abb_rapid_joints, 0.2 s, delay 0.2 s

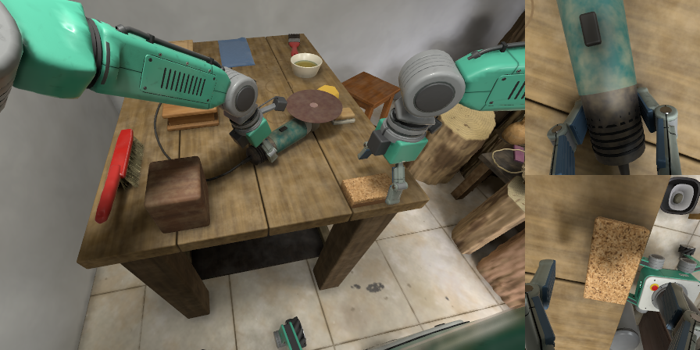R joints 107 69 64 130 -93 -78 155, 369 -352 59, 0 0 -100, -100 8 0, 106. L joints 106 -16 45 65 -45 -34 -6, 553 -157 20, 15 -34 -93, -91 -42 0, 49. Torso joints 248. Camera 117 -27 467, 62 -18 -77, -28 -96 0
T_ROB_R: MoveAbsJ [106.5,68.9,63.7,130.3,-92.8,-78.0,155.2], vmax, fine, tool0;
T_ROB_R: g_MoveTo 106.3;
T_ROB_L: MoveAbsJ [106.1,-16.5,44.7,64.7,-45.5,-34.3,-5.7], vmax, fine, tool0;
T_ROB_L: g_MoveTo 49.1;
Set_torso [247.6];

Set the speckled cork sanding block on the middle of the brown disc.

T_ROB_R: MoveAbsJ [105.3,68.4,62.7,129.9,-94.4,-76.6,155.5], vmax, fine, tool0;
T_ROB_L: MoveAbsJ [106.1,-16.4,44.8,64.7,-45.5,-34.4,-6.0], vmax, fine, tool0;
T_ROB_L: g_MoveTo 39.4;
